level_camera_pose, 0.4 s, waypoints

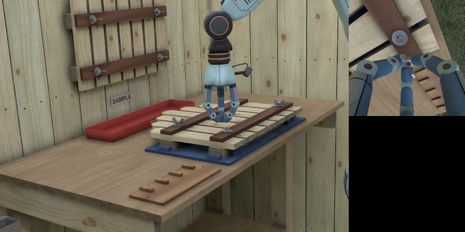R 110 351 1387, 0 100 -1, -9 -1 -100, 10, tips 0 -12 147, 13 8 147, -11 6 147. Base. Camera 467, -1 24 97, 100 6 0
R528588597500600499491499400010t500500500i500500500m500500500 B500500500

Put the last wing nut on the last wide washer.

R530591601500600500490500401001t500511495i485491492m514493493
